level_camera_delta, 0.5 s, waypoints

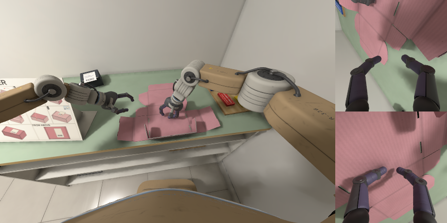R -6 506 383, -32 94 10, -90 -34 27, 22, tips 0 -18 145, 0 20 147. L -212 453 415, 49 74 45, -54 67 -51, 47, tips 0 32 146, 0 -31 147. Base. Head -2 51. Camera 529, 0 78 63, 100 0 0

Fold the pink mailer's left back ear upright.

R500514499500500501523t500477506i500500500 L518515515501499500499t500499500i500500500
